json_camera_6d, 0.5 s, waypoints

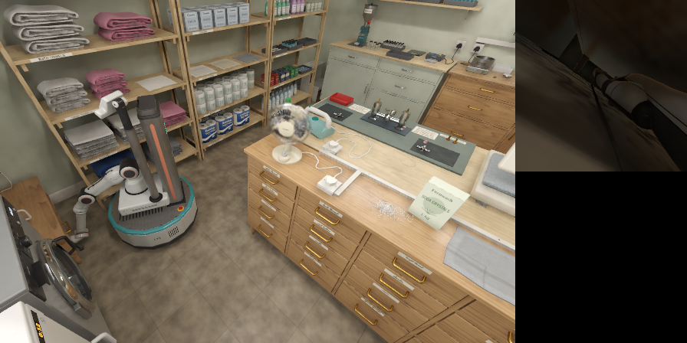R -1530 694 1716, -48 87 11, -48 -15 -86, 26, tips 91 136 113, 33 179 161, 5 188 167, -21 182 159, -52 162 135. Base. Camera 1662, 2 -75 -66
{"arm": {"position": [-1.530, 0.694, 1.716], "rotation": [0.734, 0.467, -0.494, -0.483, -0.153, -0.862], "gripper": 0.026, "thumb": [0.091, 0.136, 0.113], "index": [0.033, 0.179, 0.161], "middle": [0.005, 0.188, 0.167], "ring": [-0.021, 0.182, 0.159], "little": [-0.052, 0.162, 0.135]}, "base": [0.000, 0.000, 0.000]}

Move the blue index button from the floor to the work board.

{"arm": {"position": [-1.546, 0.705, 1.704], "rotation": [0.727, 0.472, -0.498, -0.487, -0.157, -0.859], "gripper": 0.026, "thumb": [0.092, 0.136, 0.113], "index": [0.033, 0.179, 0.161], "middle": [0.005, 0.188, 0.168], "ring": [-0.021, 0.182, 0.159], "little": [-0.052, 0.162, 0.135]}, "base": [0.000, 0.000, 0.000]}
